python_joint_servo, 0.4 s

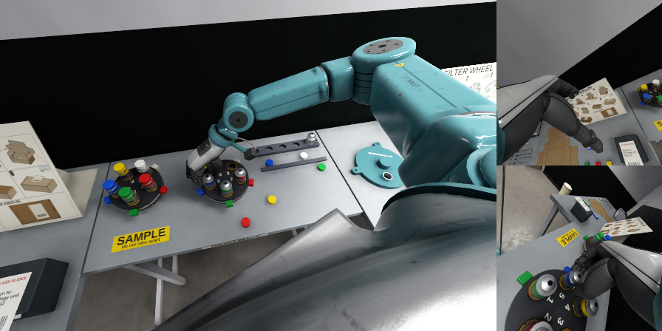R joints 86 44 -105 107 90 -37 -19, 421 -95 118, 0 0 -100, 21 98 0, 22, tips 10 28 124, 26 64 125, 6 66 125. L joints 108 58 -49 97 80 -112 33, 446 351 529, 0 0 -100, -100 0 0, 96, tips 15 12 123, 21 -106 124, 4 -106 125. Torso joints 392. Base. Head -31 54. Camera 104 -38 589, 51 -31 -81, -52 -85 0
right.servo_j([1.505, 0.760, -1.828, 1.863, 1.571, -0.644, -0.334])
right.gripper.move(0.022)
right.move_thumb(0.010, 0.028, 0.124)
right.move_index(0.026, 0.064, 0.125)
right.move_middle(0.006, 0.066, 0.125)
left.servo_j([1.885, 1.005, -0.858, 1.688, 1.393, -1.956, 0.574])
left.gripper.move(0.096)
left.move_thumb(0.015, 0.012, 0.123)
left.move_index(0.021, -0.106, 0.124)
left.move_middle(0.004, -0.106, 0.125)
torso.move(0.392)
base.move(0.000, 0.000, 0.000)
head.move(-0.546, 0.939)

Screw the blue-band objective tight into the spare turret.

right.servo_j([1.497, 0.788, -1.835, 1.980, 1.158, -0.649, 0.257])
right.gripper.move(0.007)
right.move_thumb(0.024, 0.064, 0.109)
right.move_index(0.021, 0.047, 0.118)
right.move_middle(0.005, 0.047, 0.117)
left.servo_j([1.885, 1.005, -0.858, 1.689, 1.393, -1.956, 0.574])
head.move(-0.543, 0.938)
